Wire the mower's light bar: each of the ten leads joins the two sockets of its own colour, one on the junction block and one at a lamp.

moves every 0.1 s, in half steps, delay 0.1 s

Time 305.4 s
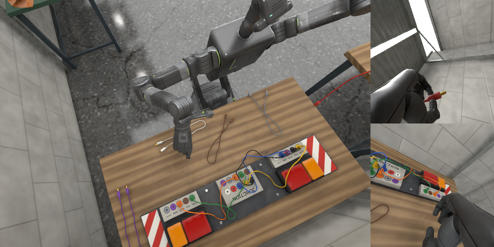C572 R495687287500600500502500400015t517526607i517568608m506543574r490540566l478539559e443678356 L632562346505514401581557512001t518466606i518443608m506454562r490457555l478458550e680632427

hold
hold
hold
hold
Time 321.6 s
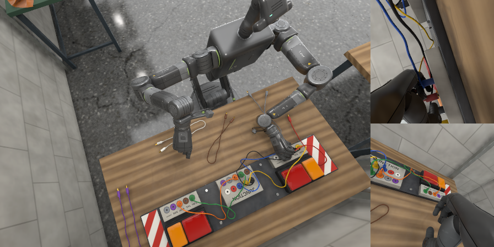C572 R495687287500600500502500400015t517526607i517568608m506543574r490540566l478539559e443678355 L628725284590531471526513596013t517472606i517431607m506456577r490459565l479461559e649679364

L498480500523502511500i500503500
L498482502519502509500m500499500r500500501
L500486502
Li500502500m500500499
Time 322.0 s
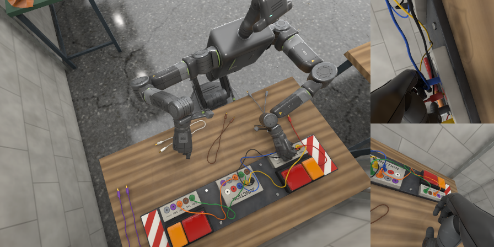C572 R495687287500600500502500400015t517526607i517568608m506543574r490540566l478539559e443678356 L627722284587542475527501596012t518472607i517433608m506455577r490460566l478461560e651674366

Lm500500498
L502498502500500500500m500501498
Lt500498500i500503500m500501498
L504498503t500496500i501505500
L506498503i501505500
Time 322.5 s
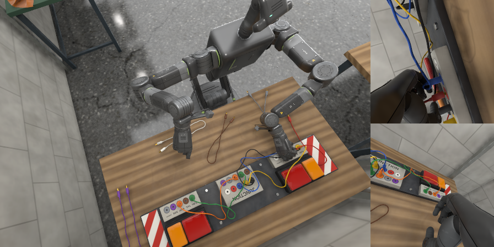C572 R495687287500600500502500400015t517526607i517568608m506543574r490540566l478539559e443678356 L628722284587542476527500596011t518471607i517435608m506456575r490460566l478461560e651674366

Lt500497500i501505500
Lt500498500i500505500
Lt500498500i500505500
Lt500503499
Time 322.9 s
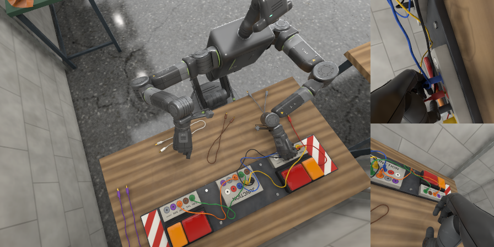C572 R495687287500600500502500400015t517526607i517568608m506543574r490540566l478539559e443678356 L628722284587542476527500596004t518468607i518441608m506457574r490460566l478461560e651674366

Lt501491494i502510493m500500499r500500498l501500499
Lt503480487i505519485m500500497r500500497l501500497
Lt504472482i506523480
L501502504i506522482m500500497r500500497l501500497
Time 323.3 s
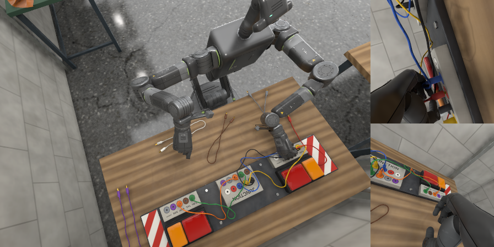C572 R495687287500600500502500400015t517526607i517568608m506543574r490540566l478539559e443678356 L628722284587542476527500596000t518466605i519444606m506457572r490460564l479461558e651674366

L500508502496500503500t504473482i506524482m500500497r500500497
L499518504493500505500i506523483m500500497l500500498
L495522505491500505500i505521486m500500497r500500497l500500498
L495524507494502503500
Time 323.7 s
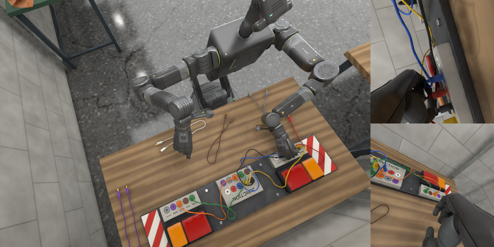C572 R495687287500600500502500400015t517526607i517568608m506543574r490540566l478539559e443678356 L629721284587542474526505596000t517460603i520448604m506456569r490460561l479461555e652675366

L495526505t505477484i505522484m500500497r500499497l500499498
hold
L495526505504500501500
Lt506477483i506523483m500500497r500499498l500499498
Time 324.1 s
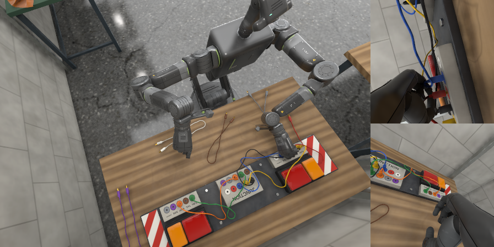C572 R495687287500600500502500400015t517526607i517568608m506543574r490540566l478539559e443678356 L629721284586543472526510596000t516459604i520449605m506455566r490459558l478460553e653676367

hold
hold
Lt506477482i506523482m500500498r499499499
hold
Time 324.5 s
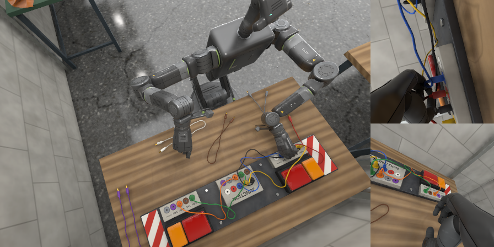C572 R495687287500600500502500400015t517526607i517568608m506543574r490540566l478539559e443678356 L629721284586543473526510596000t516459604i520449605m506455564r490458556l478459551e653676367

L497528506502502500500
L497532506498502502500
L497534508496502501500
L497538508498502502500
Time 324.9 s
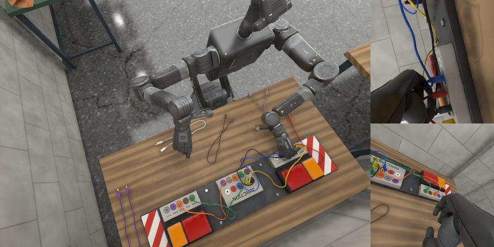C572 R495687287500600500502500400015t517526607i517568608m506543574r490540566l478539559e443678356 L629721284585543471526512596000t516459604i520449605m506455563r489458556l478459551e653676367

L497538506500500502500
L497538506
hold
hold
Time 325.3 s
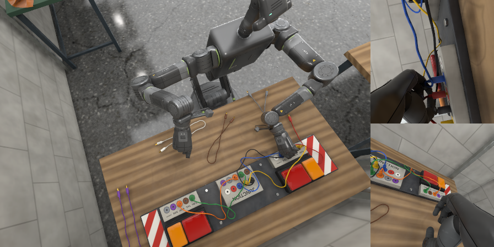C572 R495686287500600500502500400015t517526607i517568608m506543574r490540566l478539559e443678356 L629721284585544470525517595000t516458604i519448605m506455563r489458556l478459551e654677367

L499540506
L501540506504502501500e496510497
L501544506502502500500
L499544506500502500500
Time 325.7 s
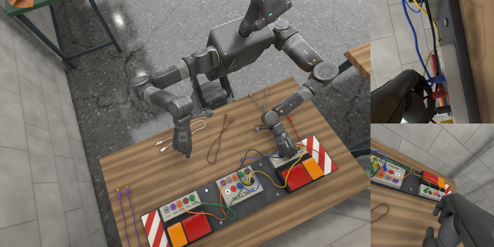C572 R494686287500600500502500400015t517526607i517568608m506543574r490540566l478539559e443678356 L629722284584544469525518595000t516458604i519448605m506455563r489458556l478459551e654677367

L495536505500502500500
hold
hold
L493528505515502494500
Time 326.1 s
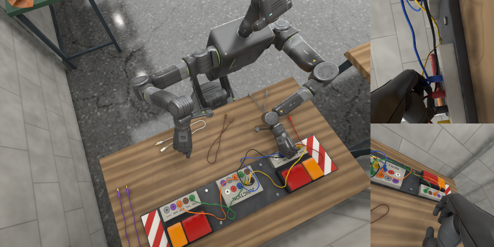C572 R495686287500600500502500400015t517526607i517568608m506543574r490540566l478539559e443678356 L630723284584544468525521595000t516458604i519448605m506455563r489458556l478459551e655678367

L493522505523502491500
L491516505524502489500
L491512505519502490500
hold
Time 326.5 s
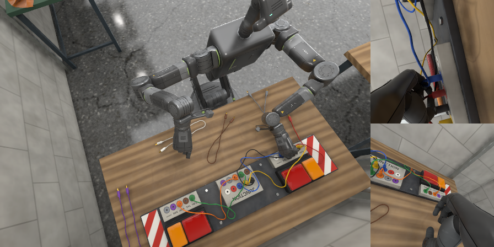C572 R495687287500600500502500400015t517526607i517568608m506543574r490540566l478539559e443678356 L630722284586543473525510596000t516458604i519448605m506455562r489458556l478459551e653676367

L491512507
L491512507504502499500
Lt506476481i506524481r500499500
hold
Lt505479484i505521484m500500501
